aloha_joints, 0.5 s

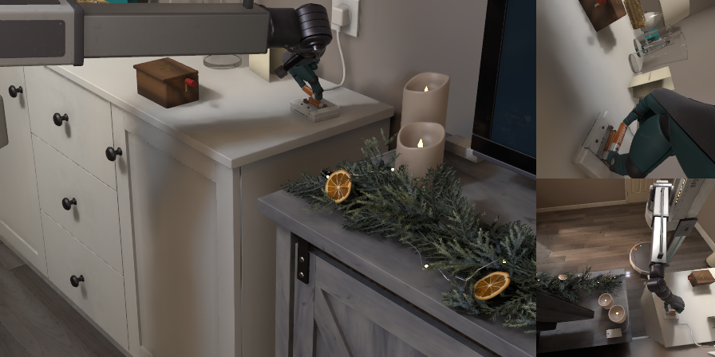R joints -74 85 309 49 -70 -118, 157 855 58, 0 48 -88, -98 15 9, 24, tips 15 15 122, 15 75 123, 7 32 70, -8 29 64, -17 31 57. Torso joints 606. Camera 1460 -315 698, -70 57 -44, 63 78 1
[-1.285, 1.479, 0.309, 0.852, -1.220, -2.055, 0.26, 0.015, 0.015, 0.122, 0.015, 0.075, 0.123, 0.007, 0.032, 0.070, -0.008, 0.029, 0.064, -0.017, 0.031, 0.057, 0.606]

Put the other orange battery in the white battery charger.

[-1.283, 1.463, 0.312, 0.854, -1.220, -2.067, 0.10, 0.016, 0.027, 0.120, 0.016, 0.062, 0.122, 0.007, 0.032, 0.070, -0.008, 0.028, 0.063, -0.017, 0.031, 0.057, 0.606]
